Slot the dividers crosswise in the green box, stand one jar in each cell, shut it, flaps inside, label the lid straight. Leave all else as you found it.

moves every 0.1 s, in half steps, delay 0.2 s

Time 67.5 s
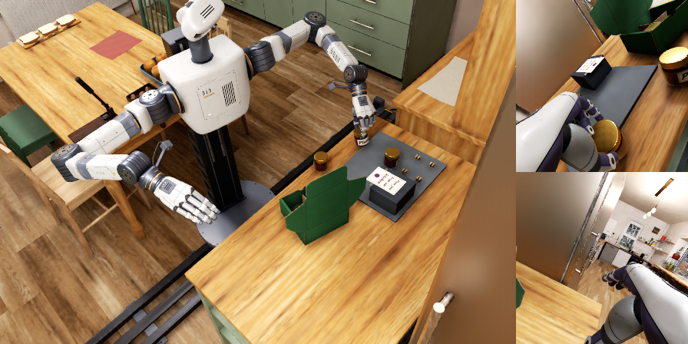C548 R439735428554583486562449440096t515488623i521606624m504606625r487607622l472604602e327735483 L568806566498598478479521595033t515486625i515418626m506457574r490460566l478461559e532750673

L497450495500498500500t501485498i501516498m500500497r500500497l501500497e496504502
L486436471501492502500t501484498m500500497r500500497e510498493
L475436445502482504500m500500497r500500497l500500498
L466450418501474506500m500500497r500500497l500500498
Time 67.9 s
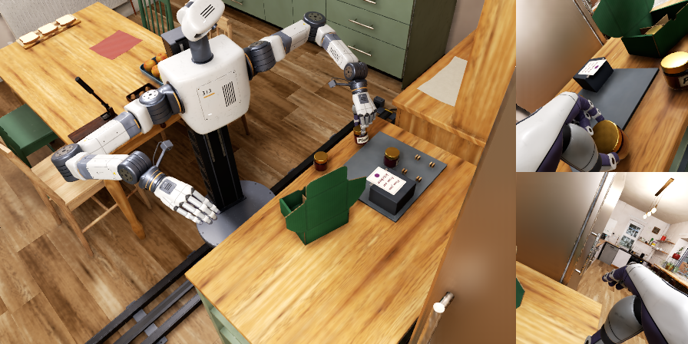C548 R439735428554583486562449440096t515488623i521606624m504606625r487607622l472604602e327735483 L568801566498598478478521595033t515487625i515422626m506457570r490460562l479461556e532750673

L461466403502470508500
L457474399502468508500m500500497r500499498l500499498
L453474396502466508500
L456474397500466509500
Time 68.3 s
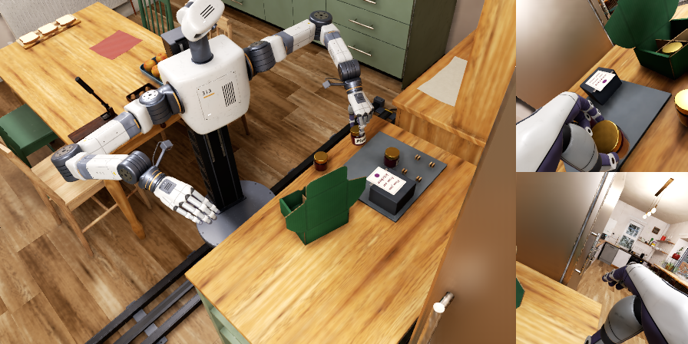C548 R439735428554583486562449440096t515488623i521606624m504606625r487607622l472604602e328735483 L562791552498598479463518591033t515487625i515422626m506456566r490460559l479461554e541745665

L456474397500466509500m500499498r500499499l500499499
L456474397500466509500e553438360
L457474399502466508500e539438349
L457474399502466508500r499499499l500499499e524440345
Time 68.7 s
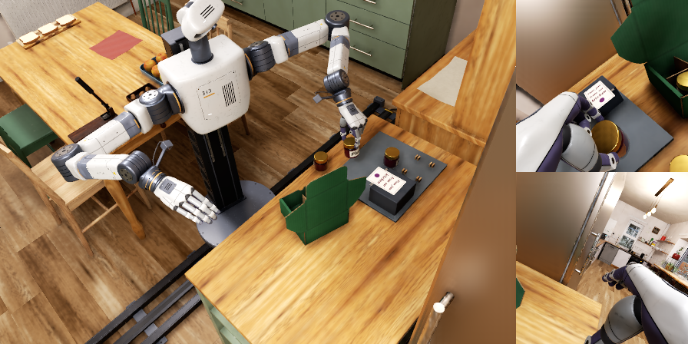C548 R439735428554583486562449440096t515488623i521606624m504606625r487607622l472604602e328735483 L552786529496598480440514579033t515487625i515422626m506456564r490459557l478459552e558732635

L454476398502466508500e510450344
L455476400502466508500e495456349
L455474400502468508500r500498499e481462353
L454474398502468508500e470468359
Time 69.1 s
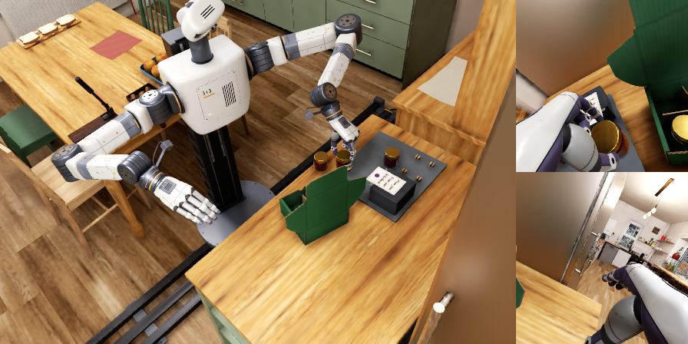C548 R439735428554583486562449440096t515488623i521606624m504606625r487607622l472604602e328735483 L544781510496598480424510565033t515487625i515421626m506455563r490458556l478458551e561723612

L455474400502468508500e458472365
L455476400502468508500e451482373
L458486405501470506500e445488384
L469526428500476504500e458514409
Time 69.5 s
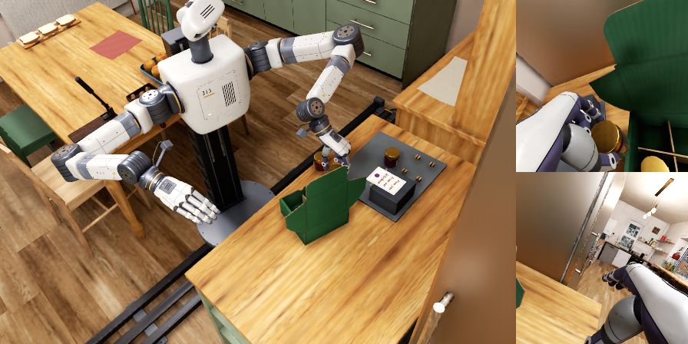C548 R439735428554583486562449440096t515488623i521606624m504606625r487607622l472604602e328735483 L535777490494598481411504546033t515486625i515421626m506455563r490457556l478458551e556717583

L481560458499486503500e473528440
L494552483499494503500
hold
hold
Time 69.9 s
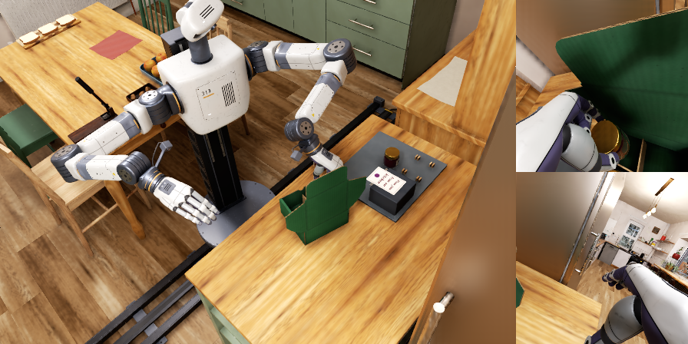C548 R439735428554583486562449440096t515488623i521606624m504606625r487607622l472604602e328735483 L528781475494598481405500530033t515486625i515421626m506455563r490457556l478458551e547718564

hold
hold
hold
L499536498
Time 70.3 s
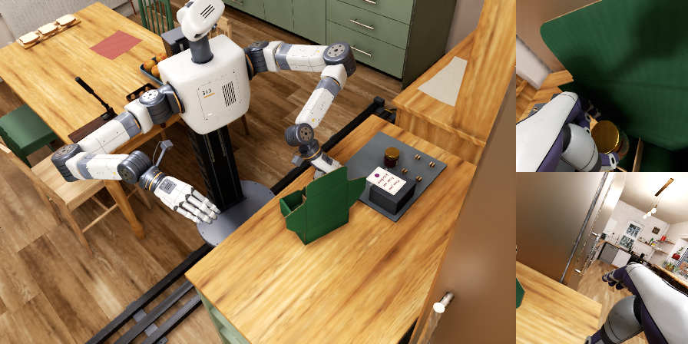C548 R439735428554583486562449440096t515488623i521606624m504606625r487607622l472604602e328735483 L528783474494598480404500530033t515486625i515421626m506455563r490457556l478458551e547719563

L496574497
L497598499502502499500
L499590498e497544484
L500570500e496532488
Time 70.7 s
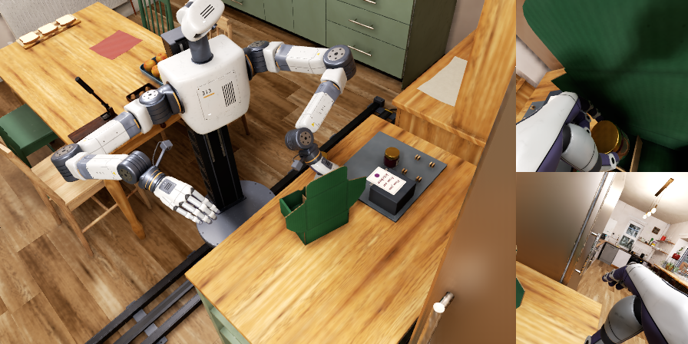C548 R439735428554583486562449440096t515488623i521606624m504606625r487607622l472604602e328735483 L528790474494598480404500530033t515486625i515421626m506455563r490457556l478458551e547723562

L498544501e496518491
L498520501e498508496
Le499504498
hold
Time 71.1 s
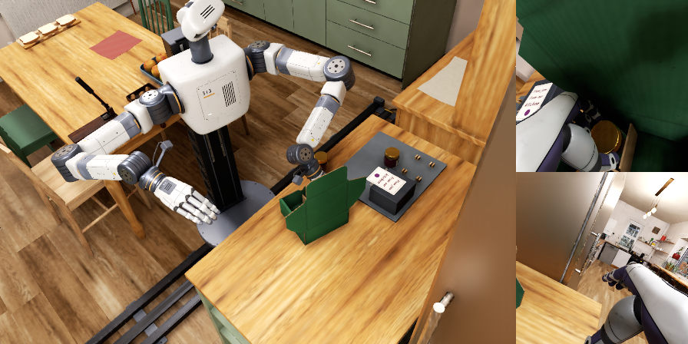C548 R439735428554583486562449440096t515488623i521606624m504606625r487607622l472604602e328735483 L528805474494598481405500530033t515486625i515421626m506455563r490457556l478458551e546730559

hold
Lt501492499i501508499
Lt499500500i500501500
Lt500502500i500498500
Lt500504500i500496500
hold
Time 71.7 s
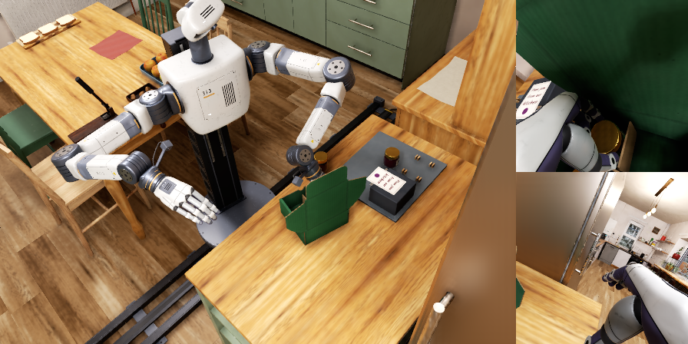C548 R439735428554583486562449440096t515488623i521606624m504606625r487607622l472604602e328735483 L528806474494598481405500530035t515487625i515420626m506455563r490457556l478458551e546731559

hold
L500486500t500500499m500501504r500502502l501502502
L500458500t500499500m500501506r500502503l501502503
L504434509500504500500m500501507r500503504l500502505
L512426525500514500500m500500506r500501506l500501504e523454547
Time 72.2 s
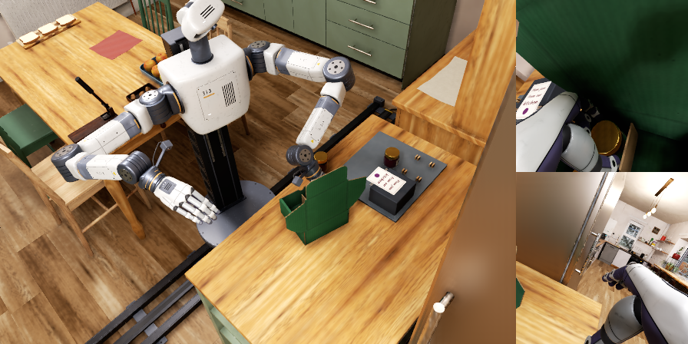C548 R439735428554583486562449440096t515488623i521606624m504606625r487607622l472604602e328735483 L528805474494598481405500530039t515490624i515417626m506456564r490457556l478459551e546731559

L527442545500526500500m500500505
L534472559500536500500r500501503l501500502
L538496568500540500500m500500502r500500502l501500502
L539504570500540500500r500500502
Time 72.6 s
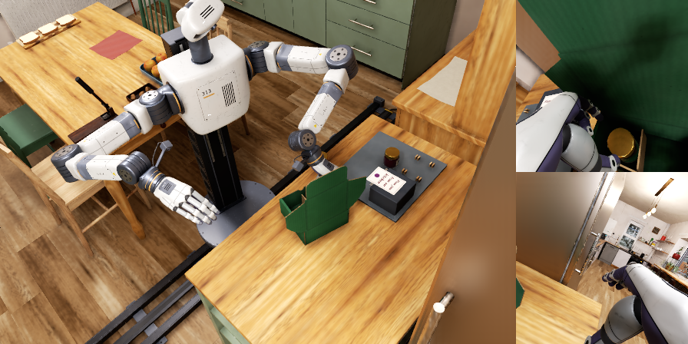C548 R439735428554583486562449440096t515488623i521606624m504606625r487607622l472604602e328735483 L530792478492598481408500539038t515490625i515417626m506457572r490460562l478461556e550723567

L541502569500542500500r500500502l500500502e535506612
L543504568501542502500r500500502e527504614
L543502566501542502500
L547504564500542500500
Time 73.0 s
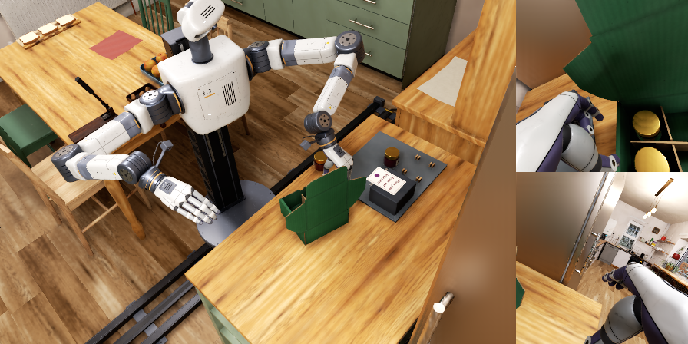C548 R439735428554583486562449440096t515488623i521606624m504606625r487607622l472604602e328735483 L538792492488598484423501563038t515490625i515417626m506457574r490460565l479461558e559724589

L552504561500542500500
L557504557500540500500
L561502552500540500500
L565504550500542500500
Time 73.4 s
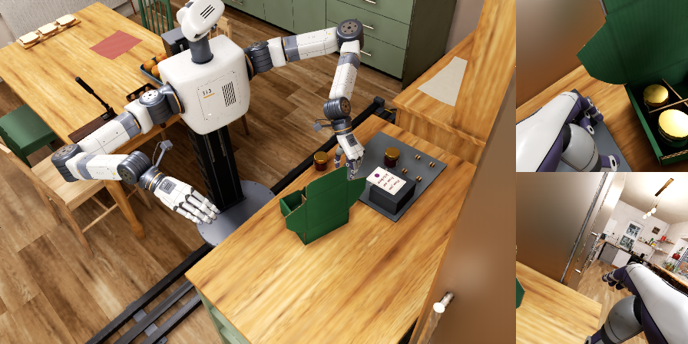C548 R439735428554583486562449440096t515488623i521606624m504606625r487607622l472604602e328735483 L547792505483598489444500583038t515490625i515417626m506457574r490460566l478461559e562726610

L570504548500542500500e495514545
L574504546500542500500e496512529
L577502542500544500500
L580502541500544500500
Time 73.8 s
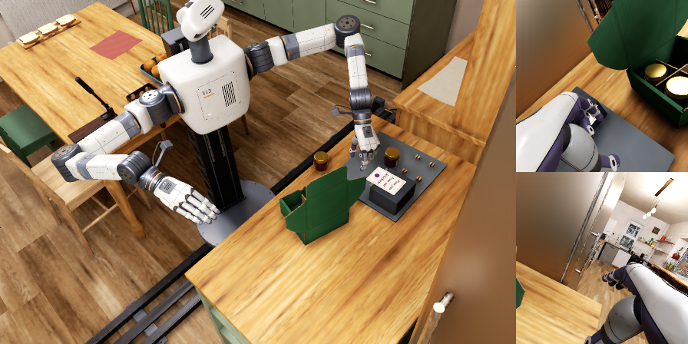C548 R439735428554583486562449440096t515488623i521606624m504606625r487607622l472604602e328735483 L560793516480598494470500595038t515490625i515417626m506457574r490460566l478461559e561730623

L581502538500544500500
L581504538500542500500
L581502538499542498500
L581502538499542498500
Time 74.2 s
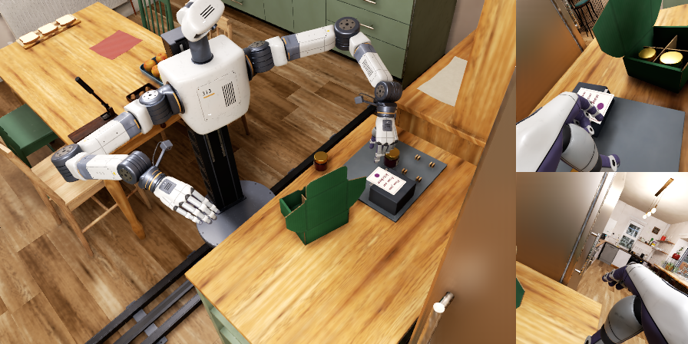C548 R439735428554583486562449440096t515488623i521606624m504606625r487607622l472604602e328735483 L576793525479598500499500600038t515490625i515417626m506457574r490460566l478461559e561733624

L566502530500534500500e505502446
L537502515502518499500e503498465
hold
hold
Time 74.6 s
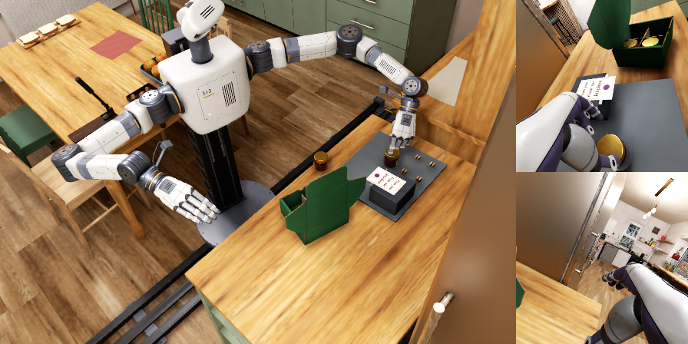C548 R439735428554583486562449440096t515488623i521606624m504606625r487607622l472604602e328735483 L592794532479598505526501597038t515490625i515417626m506457574r490460566l478461559e562736616

L498500501500500500500
hold
hold
L500522500t500504500i500496500
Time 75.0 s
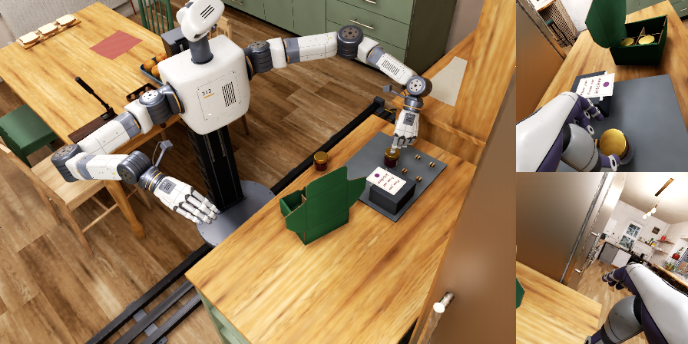C548 R439735428554583486562449440096t515488623i521606624m504606625r487607622l472604602e328735483 L593794533480598506528500596038t515490625i515417626m506457574r490460566l478461559e562736614

L500544500
L501552502
L500544500
L500526500
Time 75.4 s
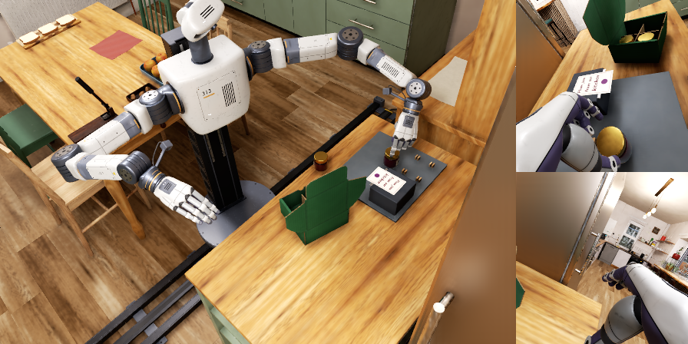C548 R439735428554583486562449440096t515488623i521606624m504606625r487607622l472604602e328735483 L593798533480598506528500596042t515492625i515414626m506457574r490460566l478461559e562737614

hold
hold
hold
hold
